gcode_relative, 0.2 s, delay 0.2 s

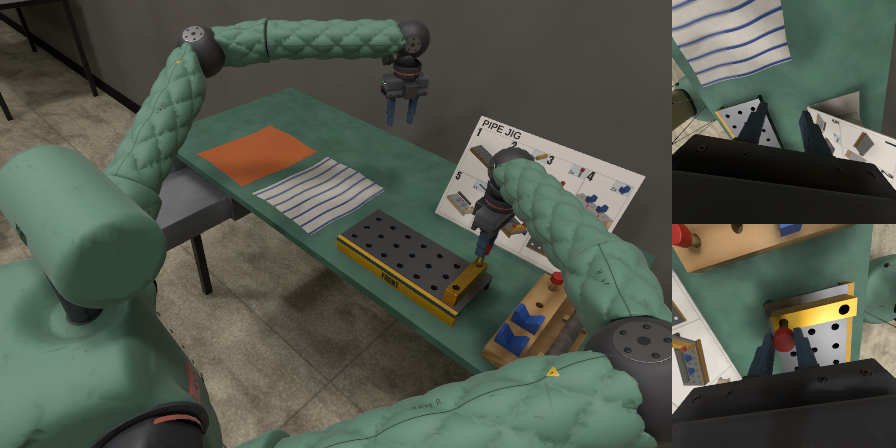R 826 -40 998, 0 0 -100, -97 -25 0, 27. L 861 349 1130, 0 0 -100, 96 -27 0, 46. Base. Camera 141 -471 1665, 42 64 -64, 85 -52 4

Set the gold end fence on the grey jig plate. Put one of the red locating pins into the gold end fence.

T1 G91 G1 X0.0 Y0.5 Z-4.9 A0.0 B0.0 C0.0 S0.0
